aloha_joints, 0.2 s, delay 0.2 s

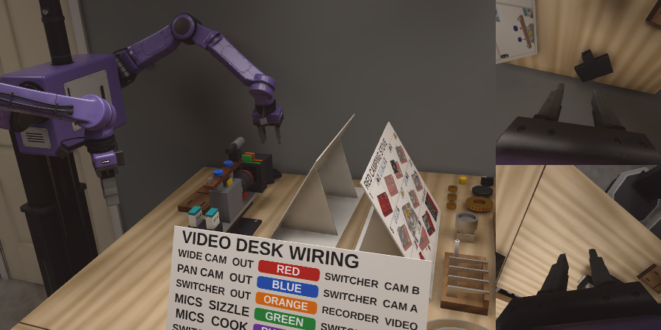R joints 160 60 15 118 87 84 144, 431 -340 250, 0 -1 -100, -71 70 -1, 38. L joints 123 17 14 76 114 68 -83, 594 343 170, -1 30 -95, -100 -5 0, 50. Torso joints 811. Base. Camera 1199 -1226 755, -38 85 -37, 92 38 -8
[2.151, 0.291, 0.246, 1.319, 1.997, 1.185, -1.444, 0.53, 2.789, 1.051, 0.265, 2.065, 1.522, 1.472, 2.517, 0.41, 0.811, 0.000, 0.000, 0.000]

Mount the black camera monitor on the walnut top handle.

[1.947, 0.308, 0.268, 1.175, 2.181, 1.143, -0.996, 0.53, 2.788, 1.051, 0.265, 2.065, 1.522, 1.472, 2.517, 0.41, 0.811, 0.000, 0.000, 0.000]
